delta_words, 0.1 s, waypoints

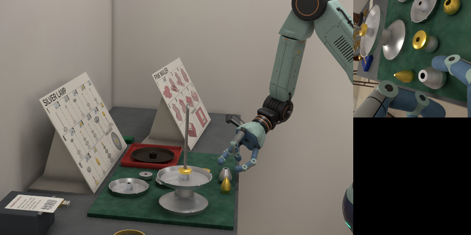R 171 520 1411, -65 50 -57, 37 86 34, 53, tips 0 28 102, 33 18 147, -32 19 147. Base. Camera 601, 1 27 96, 100 -4 0

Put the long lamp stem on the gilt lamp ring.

R left 6 down 33 near 7 tipaway 0t500500499i500500500m500500500 B500500500
